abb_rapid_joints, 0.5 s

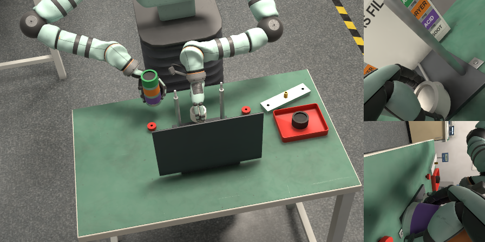R joints 39 72 -73 132 24 -31 7, 364 -150 92, 61 4 -79, 0 100 6, 48, tips 13 7 105, 18 69 105, 4 68 106. L joints 53 21 -68 100 50 -107 115, 449 -9 69, 4 1 -100, -100 0 -4, 49, tips 12 -8 105, 18 -69 105, 3 -69 105. Torso joints 341. Base. Camera 1727 -168 1479, -66 5 -75, 17 98 -8
T_ROB_R: MoveAbsJ [39.3,71.9,-72.6,132.3,23.7,-30.9,7.4], vmax, fine, tool0;
T_ROB_R: g_MoveTo 48.5;
T_ROB_R: Set_thumb [13.0,7.2,104.7];
T_ROB_R: Set_index [17.9,68.5,105.3];
T_ROB_R: Set_middle [3.9,68.1,106.0];
T_ROB_L: MoveAbsJ [53.5,21.5,-68.4,100.0,49.6,-106.5,115.4], vmax, fine, tool0;
T_ROB_L: g_MoveTo 48.8;
T_ROB_L: Set_thumb [11.8,-7.6,104.5];
T_ROB_L: Set_index [17.9,-69.3,105.5];
T_ROB_L: Set_middle [2.8,-68.7,105.1];
Set_torso [340.8];
Set_base [0.0,0.0,0.0];

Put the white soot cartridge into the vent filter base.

T_ROB_R: MoveAbsJ [39.3,72.0,-72.6,132.5,23.7,-31.0,7.5], vmax, fine, tool0;
T_ROB_R: g_MoveTo 33.8;
T_ROB_R: Set_thumb [12.7,31.1,101.6];
T_ROB_R: Set_index [17.1,53.3,103.2];
T_ROB_R: Set_middle [4.4,60.3,105.0];
T_ROB_L: MoveAbsJ [55.4,21.3,-68.6,94.1,47.3,-99.5,111.2], vmax, fine, tool0;
T_ROB_L: g_MoveTo 34.2;
T_ROB_L: Set_thumb [13.7,-29.6,101.5];
T_ROB_L: Set_index [17.0,-55.2,103.2];
T_ROB_L: Set_middle [3.2,-59.4,103.3];
